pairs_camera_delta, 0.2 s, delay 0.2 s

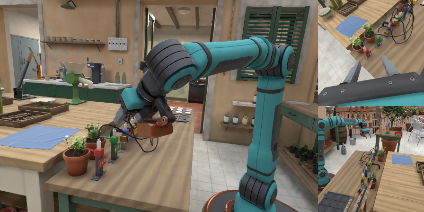R -88 35 541, -50 53 68, 76 -10 64, 60. Camera 382, 6 -98 -20

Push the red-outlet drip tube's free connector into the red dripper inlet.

position x=+24 y=-17 z=-11 rotation rx=+0.0 ry=+0.2 rz=-0.1
